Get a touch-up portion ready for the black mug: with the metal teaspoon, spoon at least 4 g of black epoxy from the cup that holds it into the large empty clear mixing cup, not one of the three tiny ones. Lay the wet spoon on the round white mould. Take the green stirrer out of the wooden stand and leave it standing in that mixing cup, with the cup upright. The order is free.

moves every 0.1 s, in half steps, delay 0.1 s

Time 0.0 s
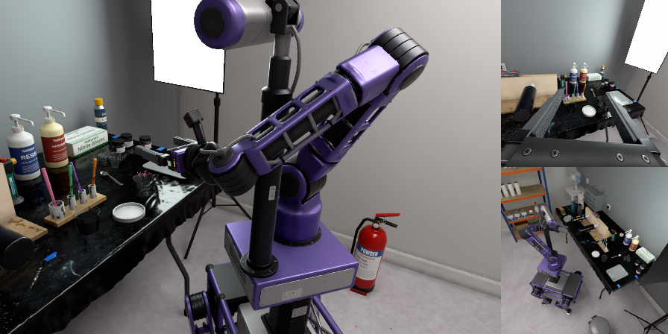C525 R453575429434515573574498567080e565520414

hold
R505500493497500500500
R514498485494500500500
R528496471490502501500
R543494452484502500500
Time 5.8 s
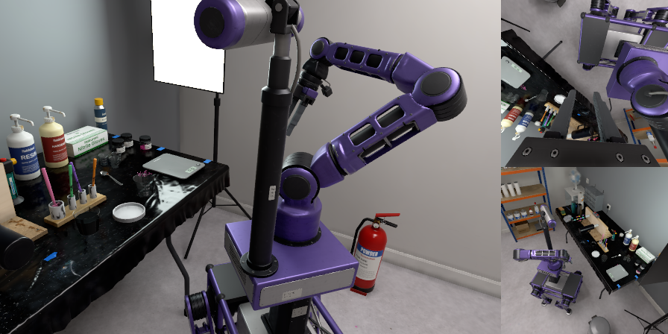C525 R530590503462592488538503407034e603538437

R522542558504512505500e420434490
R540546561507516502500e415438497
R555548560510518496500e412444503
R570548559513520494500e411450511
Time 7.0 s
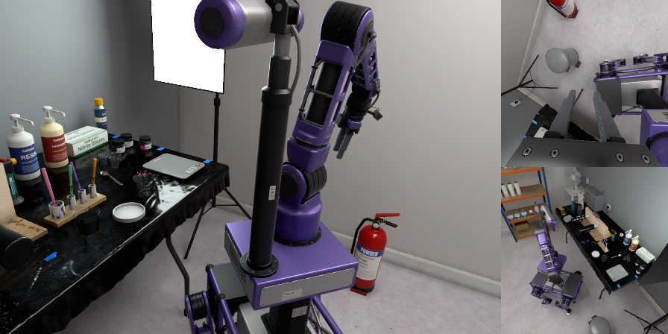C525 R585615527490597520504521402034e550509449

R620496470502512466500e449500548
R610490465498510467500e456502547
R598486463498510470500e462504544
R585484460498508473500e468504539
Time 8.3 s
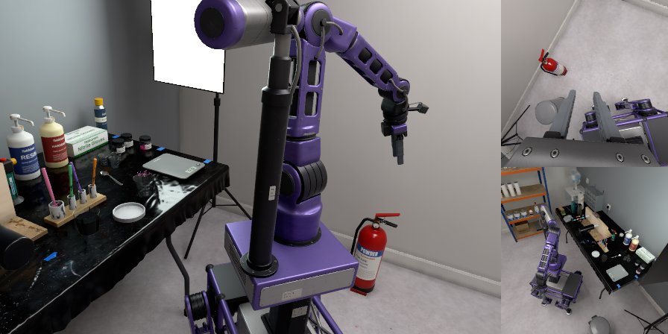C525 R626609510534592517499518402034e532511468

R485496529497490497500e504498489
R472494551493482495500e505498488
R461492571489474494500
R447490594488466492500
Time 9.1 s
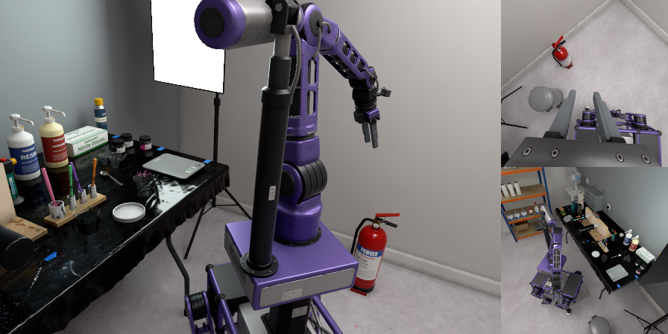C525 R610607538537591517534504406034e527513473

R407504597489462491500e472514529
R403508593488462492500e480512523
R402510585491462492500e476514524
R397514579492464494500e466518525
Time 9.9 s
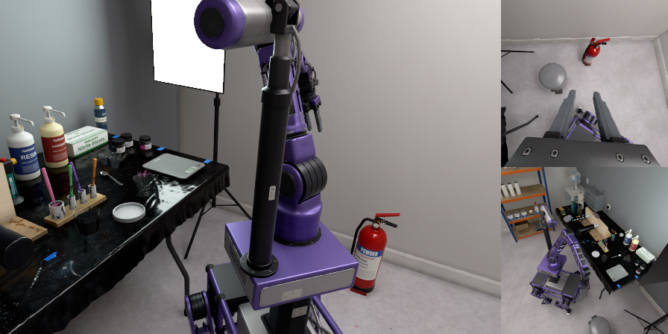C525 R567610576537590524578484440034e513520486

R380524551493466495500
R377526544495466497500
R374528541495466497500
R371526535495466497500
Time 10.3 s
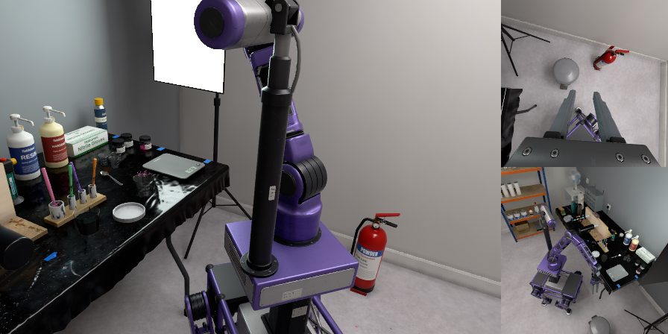C525 R541615588534590528590478463034e506525490

R369528529496468498500
R370528521494468500500
R367530515494466500500e481520514
R362530509496466501500e483520514
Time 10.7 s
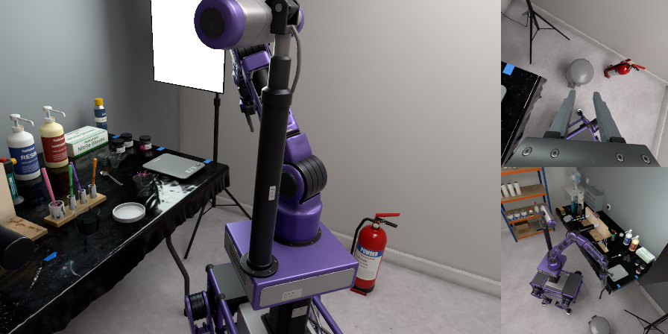C525 R513621594528591532596474487034e499530493

R358530502497468503500
R359530496497468503500
R365528491497468503500e475524511
R369526484495470504500e478522511
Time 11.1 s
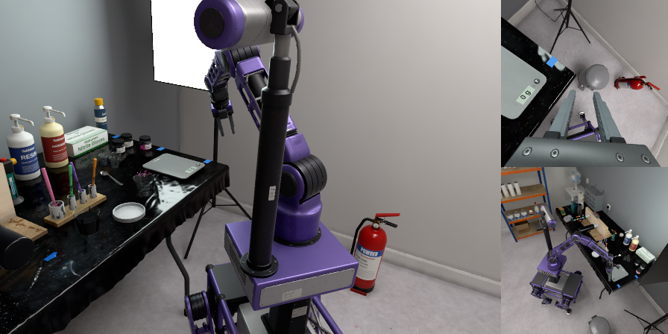C525 R482628595520592535596475512034e493536496

R368526480497470505500e473526508
R367524473497470505500e473526505
R368522467498472507500e478526508
R369518463497472508500e477528507
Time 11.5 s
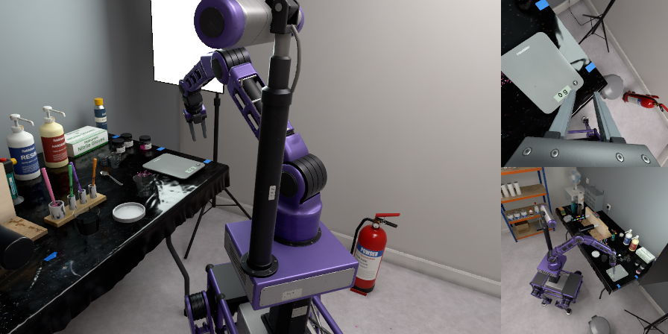C525 R453633591509593535591478535034e488541498

R372516457497472508500
R373514452498472510500
R376512449496472511500e478528506
R379508446496474511500
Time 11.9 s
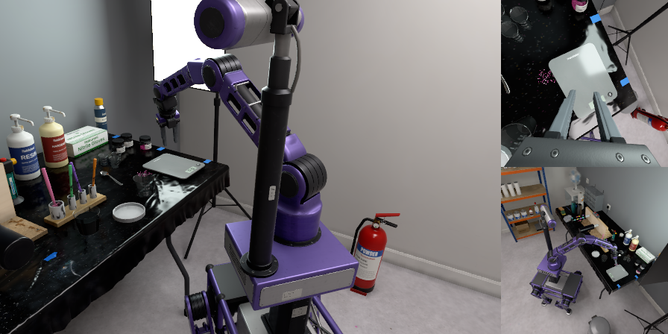C525 R425637582497594534583484553034e482548498

R380504445498476513500
R382502438498474513500
R389500440496476514500
R400502444496480514500
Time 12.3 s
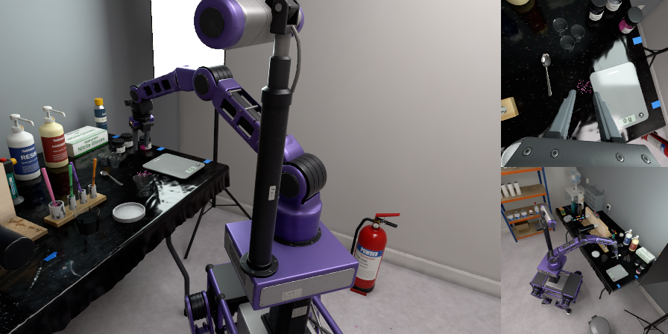C525 R399638570483594530572491569034e476555498

R411510453498482513500
R427528465498486510500
R445546482498490507500
R466556498
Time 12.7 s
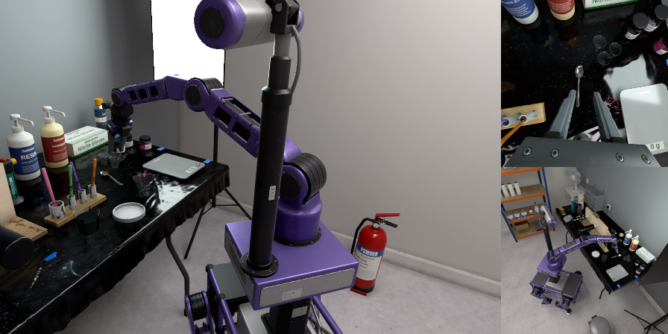C525 R379641560471593525562499578034e469564498

R478556506
R487542506
R494528505
R497512503
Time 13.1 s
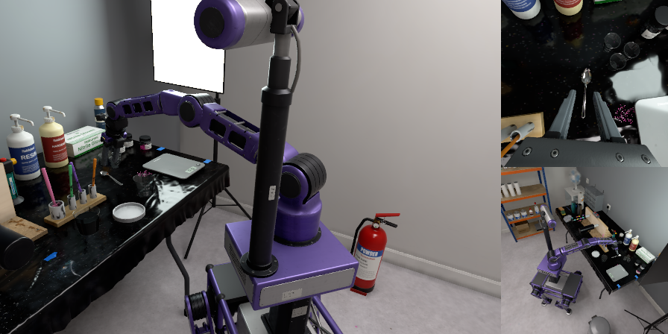C525 R373652560470592523561500579034e465576499

hold
hold
hold
R501508502
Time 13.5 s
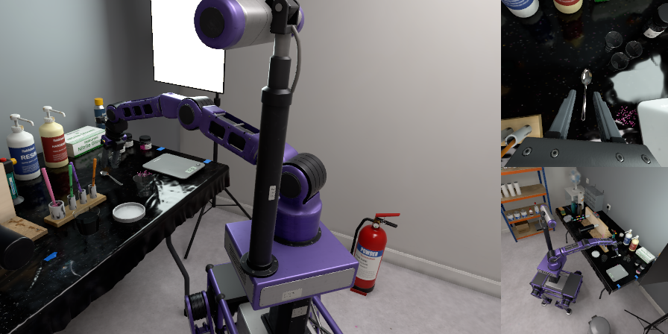C525 R373654560469592524561500579034e465577499

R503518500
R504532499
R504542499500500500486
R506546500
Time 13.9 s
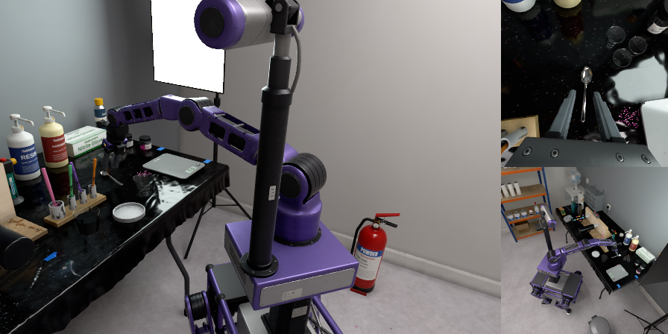C525 R374659560469592524561500580034e465578499

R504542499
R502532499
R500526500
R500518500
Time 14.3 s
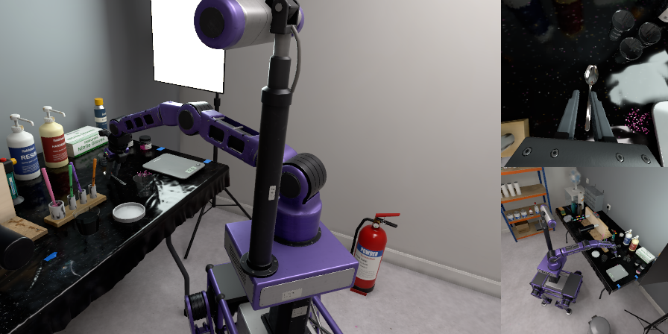C525 R374666560469592524561500579020e465581500

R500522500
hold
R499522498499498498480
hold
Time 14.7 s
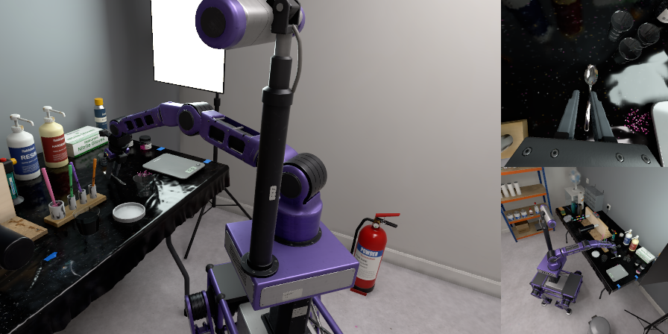C525 R374667560469592525561499579020e465582500

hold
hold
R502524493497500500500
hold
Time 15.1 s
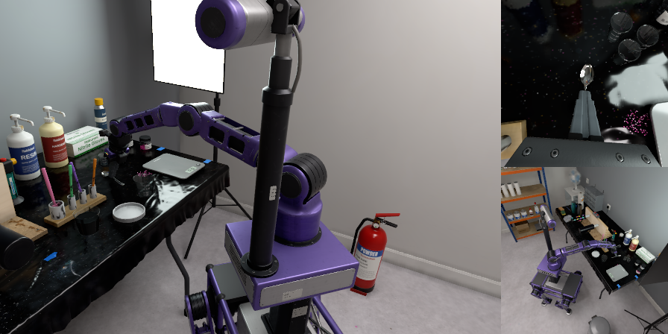C525 R374666561468592525560499580000e465582500

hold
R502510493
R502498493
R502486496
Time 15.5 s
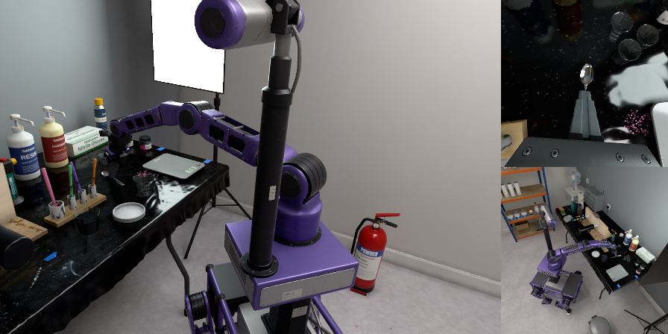C525 R374666560468592524560500580000e465581500

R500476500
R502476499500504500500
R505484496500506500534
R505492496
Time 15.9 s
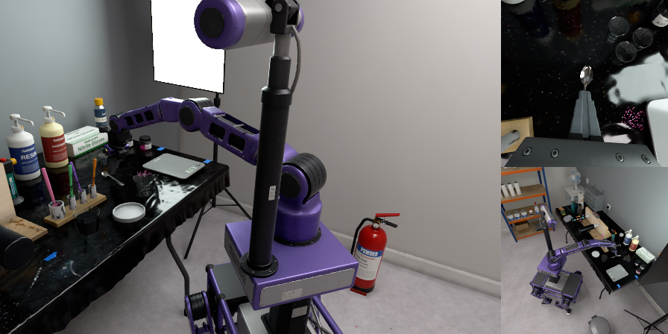C525 R375662560469592525562500579000e465579500

R503498500500502500500
hold
hold
hold
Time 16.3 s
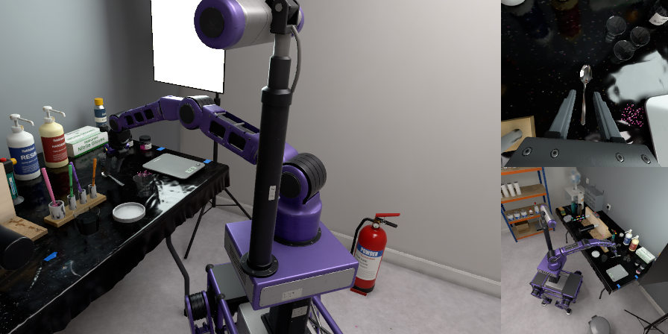C525 R375662560469592525563500578034e465577499

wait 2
R500502500503500497496
R502504499506500495500
R500508497514500488500
R502512499518498484500
R502514499518498484500
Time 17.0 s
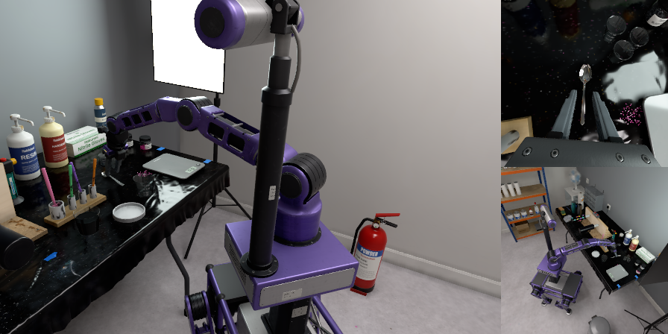C525 R375663559474592530563493578030e463578497

R504514502516500488500
R502516499512500492500
R502518499
R501516502502500499500
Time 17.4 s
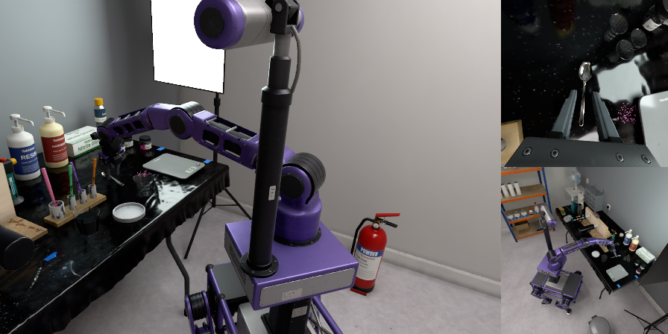C525 R376666559482590540561478576030e459581492

R500508500
R499504498
R500502500500500500470
R500504500
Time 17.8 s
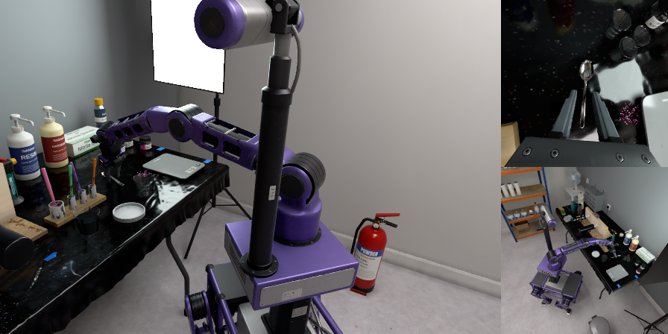C525 R376668559482590541561478576030e459583491

hold
R500502500
hold
hold
R500494500
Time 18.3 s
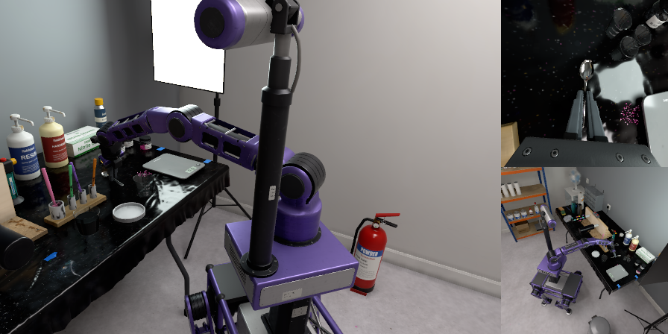C525 R376668559482590541561477576005e459583491

R500484500
R502464499
R505448496
R512434489
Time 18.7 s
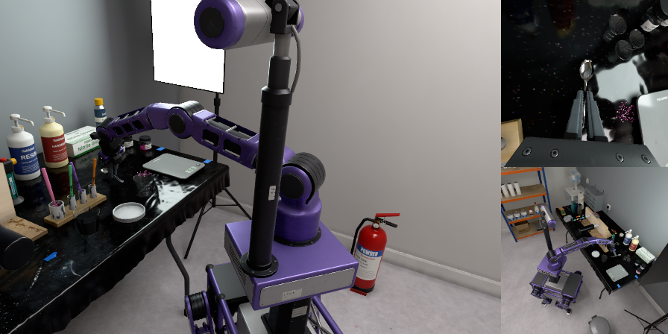C525 R376663559482590541561478576005e459580491

R520426483499502498500
R529430467497508500500
R536444447496514501500
R542464426494524502500
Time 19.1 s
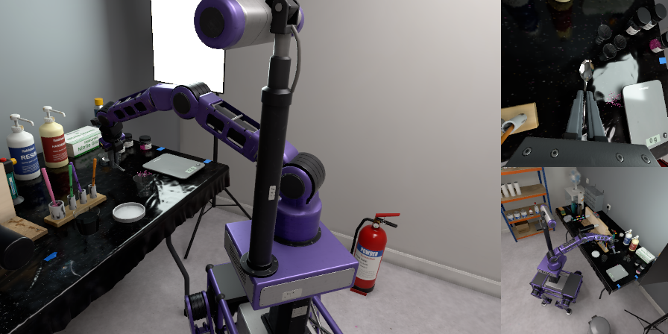C525 R381648553483590540564479574005e463564488

R544482414491532502500e513434438
R546492404490536504500e510442433
R546496401490538504500
R545498405489538502500
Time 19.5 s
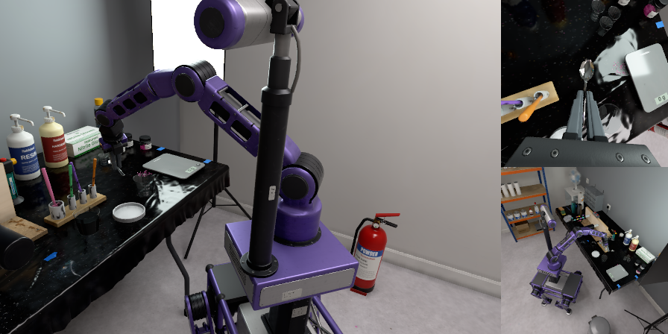C525 R391644534489592538580485558005e467548475

R540498409489538502500
R530496407490538504500
R517496400490538504500
R498496398490538504500
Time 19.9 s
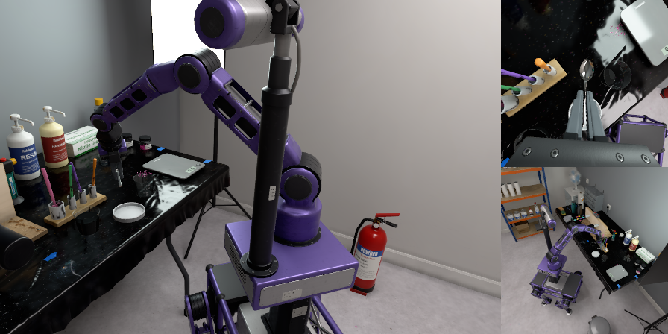C525 R399643514496594533594492534005e470540464

R480496398490538504500e486508451
R466496394490538504500
R460496394490538504500
R457494396488538505500
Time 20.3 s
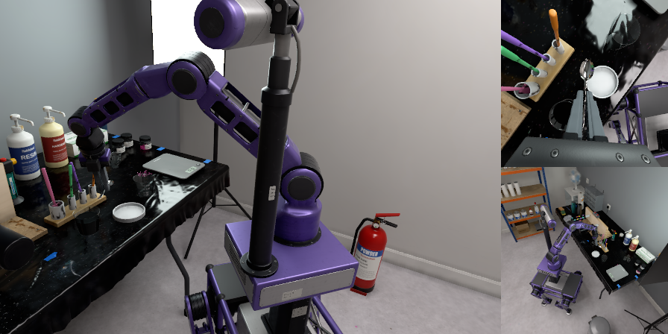C525 R394642491502597526600497506005e468541453

R457494399488536505500
R462496411490534504500
R467496423493530504500
R477496446494520502500
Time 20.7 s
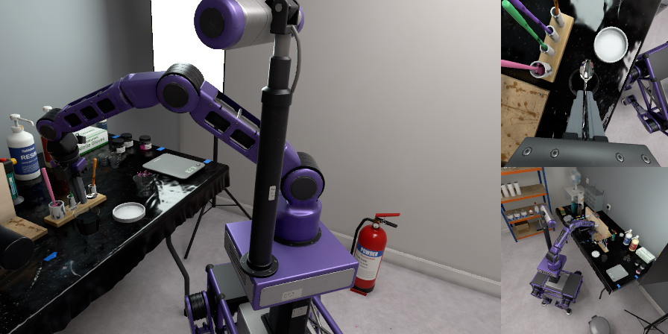C525 R385641471505598518598499480005e463547447

R485498465496512501500
R492498485
R499500496498502501500
hold
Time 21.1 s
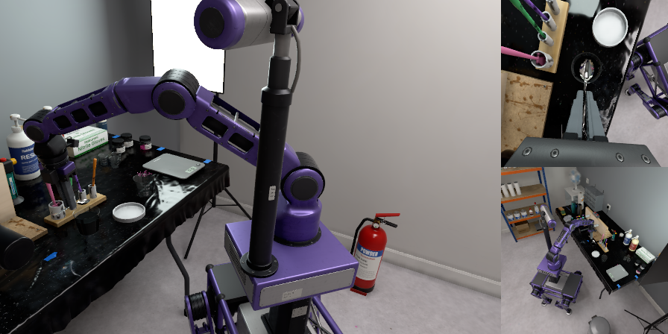C525 R382641464505599515596499472005e461550444

hold
R500506503490500504500
R501512507475500508500
R504516510462500512500
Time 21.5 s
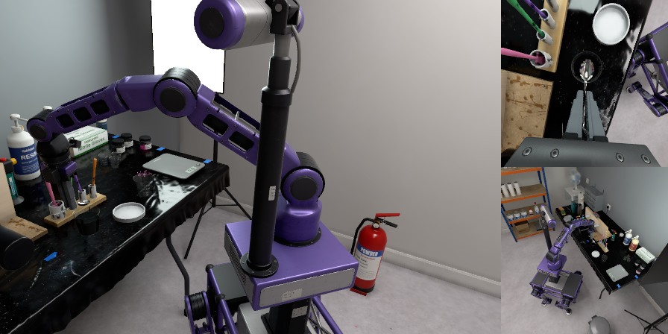C525 R382642465503600510596500471005e462549446

R504518510455498513500e513488573
R506522516449498515500e513496584
R506524519448500516500e513508597
R506524522449500515500
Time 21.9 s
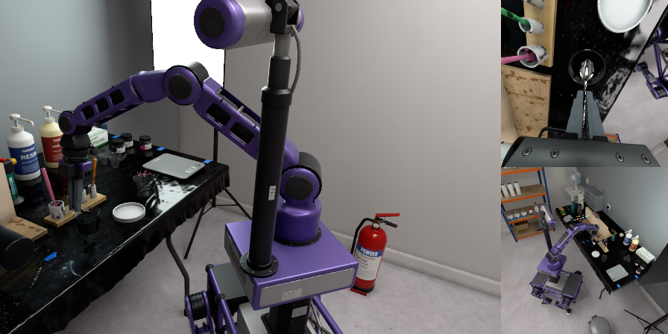C525 R383646468493597476596500472005e464547461

R507524520454500514500
R504518517465500512500
R504512510480500507500
hold
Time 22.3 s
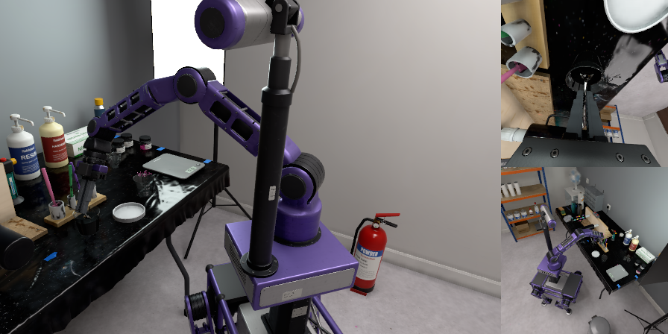C525 R384651471484585449596501472005e466552480

R500500500504500499500
R498494489527500492500
R496490480552500484500
R495488473574500478500
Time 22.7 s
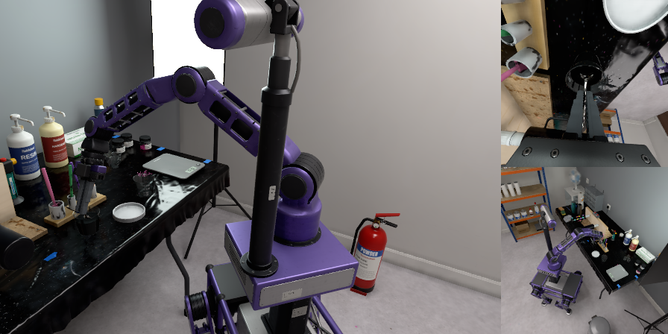C525 R384650470487590459596501472005e466551478

R492490475588500473500
R492494478588500473500
R495500486582500476500e467564353
R498502494571500481500
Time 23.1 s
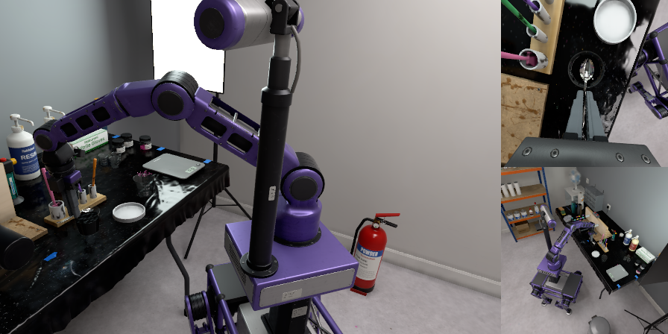C525 R383649466506598517596499472005e460551447

R499502496556500485500
R498500501533500492500
R500500500
hold
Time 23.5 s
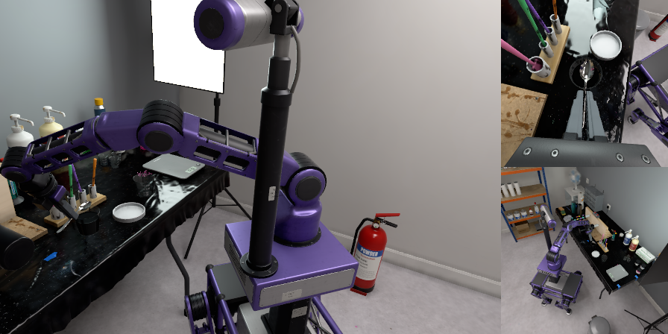C525 R382649465514586549596500472005e456564429

hold
hold
R500500500
hold
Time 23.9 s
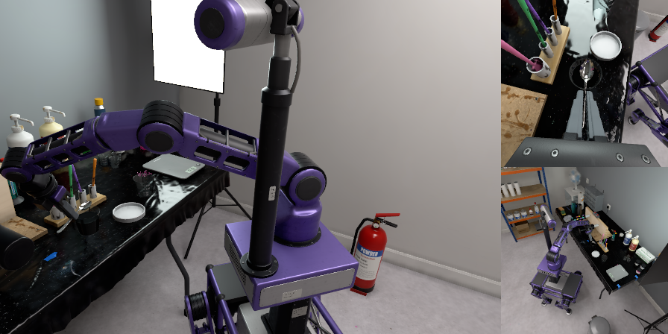C525 R382649465514586549596500472005e456564428

hold
R500500500497500500500
R499500498487500503500
R499500498475500508500
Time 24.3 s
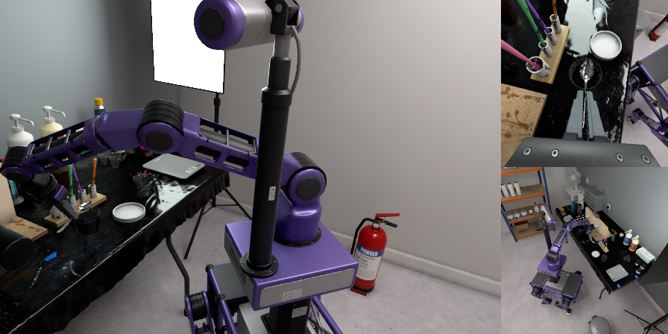C525 R382649465514587547596500472005e456564429

R500500500462500512500
R501502502451500514500
R501502504447500515500
R501500507445498516500
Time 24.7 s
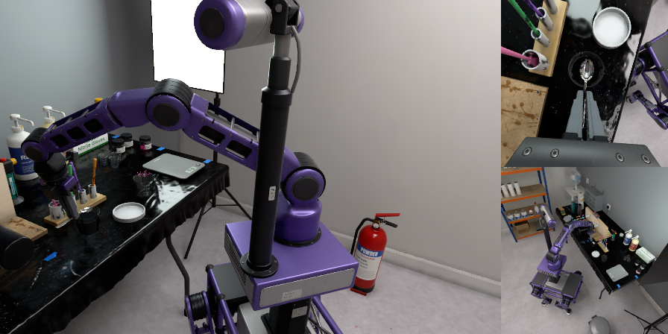C525 R383650465505598519596500472005e459555439

R504502510448500516500
R503502513449500515500
R503506516449500515500
R504508520448500516500
